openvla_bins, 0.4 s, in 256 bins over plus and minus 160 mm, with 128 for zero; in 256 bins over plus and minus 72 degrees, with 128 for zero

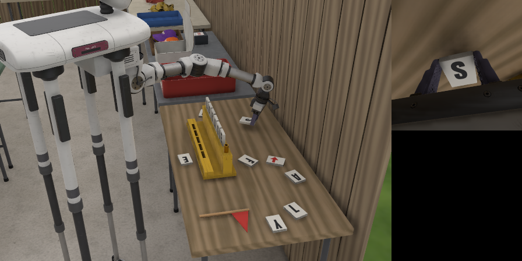R 306 -53 2192, -20 79 57, -40 47 -79, 55. Base. Camera 1120, -2 -86 -51

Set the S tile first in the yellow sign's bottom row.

128 128 128 128 128 128 104 115 100 128
